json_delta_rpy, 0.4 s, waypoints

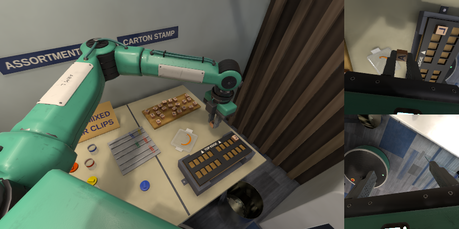R 346 -531 307, 0 0 -100, 0 -100 0, 110. L 551 22 118, 0 0 -100, -64 -76 0, 21. Base. Head 22 45. Camera 129 28 557, 65 26 -71, 37 -93 0

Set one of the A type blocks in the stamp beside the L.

{"right": {"position": {"x": -0.2, "y": -0.1, "z": -0.2}, "rotation": {"roll": 0.0, "pitch": -0.1, "yaw": 0.0}}, "left": {"position": {"x": -21.2, "y": -80.4, "z": -12.0}, "rotation": {"roll": -0.4, "pitch": -0.2, "yaw": 1.8}, "grip": 0.00}, "base": {"forward": 0.1, "left": 0.1, "turn_left": 0.0}, "head": {"pan": -0.1, "tilt": 0.0}}
